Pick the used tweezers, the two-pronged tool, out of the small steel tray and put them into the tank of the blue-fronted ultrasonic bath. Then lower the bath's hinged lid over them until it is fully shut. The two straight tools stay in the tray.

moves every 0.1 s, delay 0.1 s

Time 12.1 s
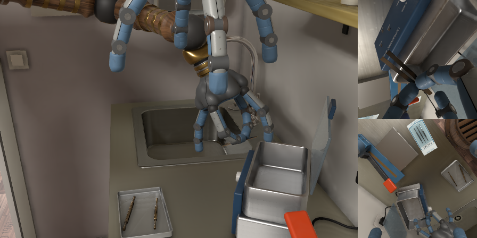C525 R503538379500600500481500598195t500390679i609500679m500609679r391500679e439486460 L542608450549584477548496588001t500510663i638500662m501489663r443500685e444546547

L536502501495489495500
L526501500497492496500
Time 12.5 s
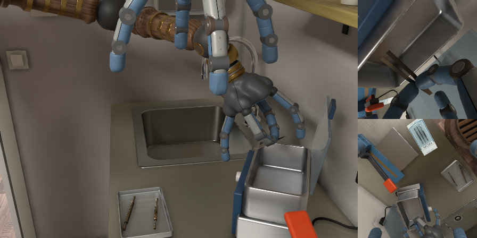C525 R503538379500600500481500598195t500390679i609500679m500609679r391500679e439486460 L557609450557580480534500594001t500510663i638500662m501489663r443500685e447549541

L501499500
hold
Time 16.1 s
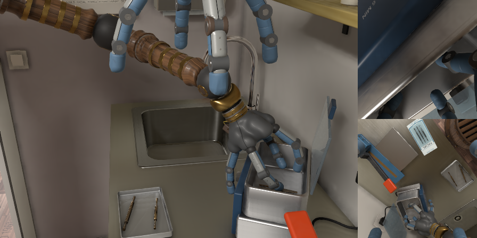C525 R503538379500600500481500598195t500390679i609500679m500609679r391500679e439486460 L559629450559579480533500595079t500550679i638500662m500451679r455500679e445558537

L499450499500500499500e506477507
L500449499499500497500e504478508
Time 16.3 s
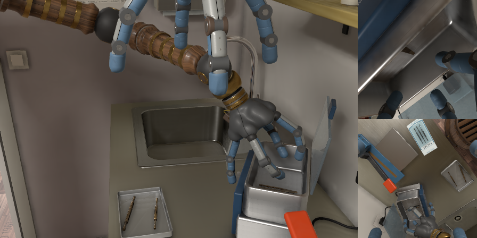C525 R503538379500600500481500598195t500390679i609500679m500609679r391500679e439486460 L559618450559578480533500595079t500550679i638500662m500451679r455500679e446553540

L500449499498500495500
L501449499498500494500
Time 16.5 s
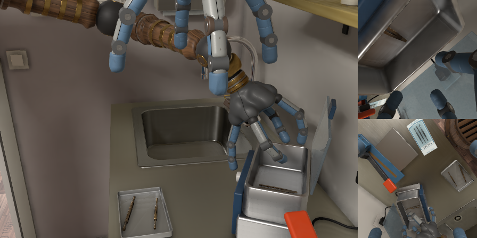C525 R503538379500600500481500598195t500390679i609500679m500609679r391500679e439486460 L560607450561576479532499595079t500550679i638500662m500451679r455500679e446548542

L502450499498500493500
L503450498497501492500e500485508
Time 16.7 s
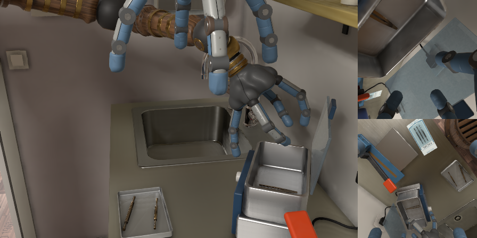C525 R503538379500600500481500598195t500390679i609500679m500609679r391500679e440486460 L560596450565573478532499595079t500550679i638500662m500451679r455500679e446545544

L508454496497501492500e503485503
L516461494498500493500e507487494
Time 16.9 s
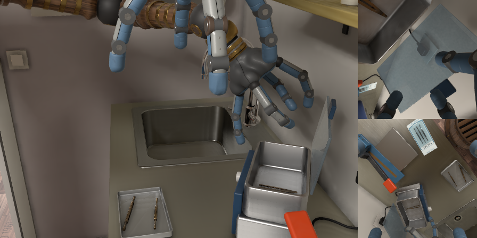C525 R503538379500600500481500598195t500390679i609500679m500609679r391500679e440486460 L561588449568570477533500594079t500550679i638500662m500451679r455500679e446543545

L526479490499500496500e512492481
L532496488499500498500e514496473
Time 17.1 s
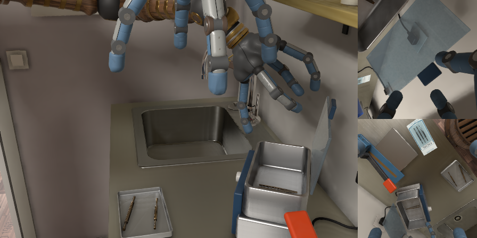C525 R503538379500600500481500598195t500390679i609500679m500609679r391500679e439486460 L565579448571566475533500594079t500550679i638500662m500451679r455500679e447540545

L530509488
L523513491
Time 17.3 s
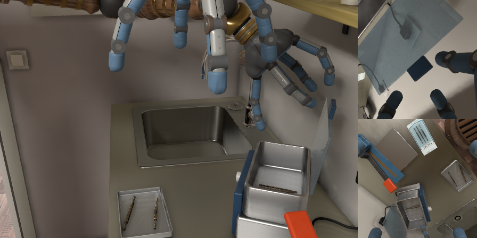C525 R503538379500600500481500598195t500390679i609500679m500609679r391500679e439486460 L574578445572565475533500594079t500550679i638500662m500451679r455500679e451539537

L515513493
L510510495
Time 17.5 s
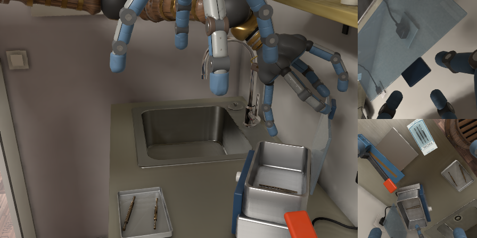C525 R503538379500600500481500598195t500390679i609500679m500609679r391500679e439486460 L579581443572565475533500594079t500550679i638500662m500451679r455500679e453540533

L504506498
hold
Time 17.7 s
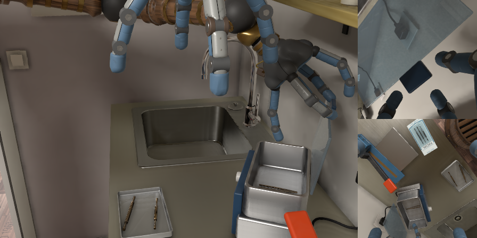C525 R503538379500600500481500598195t500390679i609500679m500609679r391500679e439486460 L581583443572564475533500594079t500550679i638500662m500451679r455500679e453540531

hold
hold
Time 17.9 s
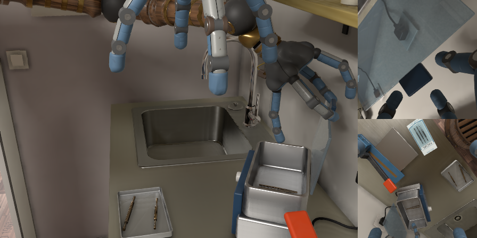C525 R503538379500600500481500598195t500390679i609500679m500609679r391500679e439486460 L581583443572564475533500594079t500550679i638500662m500451679r455500679e453541531

hold
Lt500491502m500505501
hold
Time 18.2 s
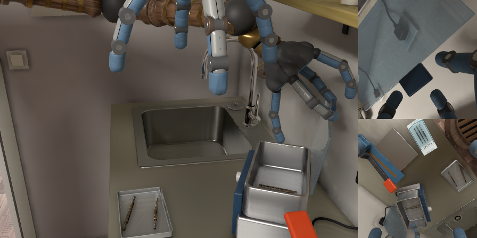C525 R503538379500600500481500598195t500390679i609500679m500609679r391500679e439486460 L581584443572564475533500594079t500550679i638500662m500451679r455500679e453541531

Lt500490501m500505501
Lt500486498m500506501
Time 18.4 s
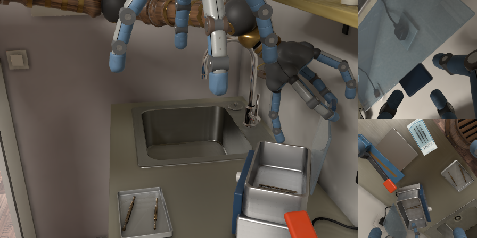C525 R503538379500600500481500598195t500390679i609500679m500609679r391500679e439486460 L581584442572564475533500594068t500542681i638500662m500455680r455500679e453541531

Lt500489498m500507500
Lm500508500
